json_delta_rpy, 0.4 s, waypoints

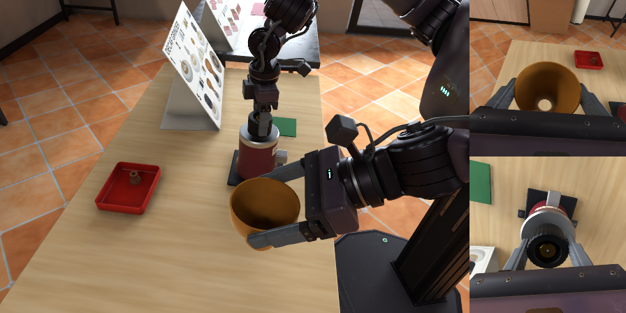R 524 -130 165, 0 -1 -100, 2 100 -1, 59. L 604 229 284, 79 -25 -56, -29 -96 0, 94. Base. Camera 693 513 641, -12 -74 -67, -99 15 2

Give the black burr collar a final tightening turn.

{"right": {"position": {"x": -0.6, "y": 0.2, "z": 0.5}, "rotation": {"roll": 0.5, "pitch": -0.3, "yaw": -6.0}, "grip": 0.69}, "left": {"position": {"x": -0.6, "y": 0.2, "z": 0.1}, "grip": 0.80}, "base": {"forward": 0.1, "left": 0.0, "turn_left": 0.0}}
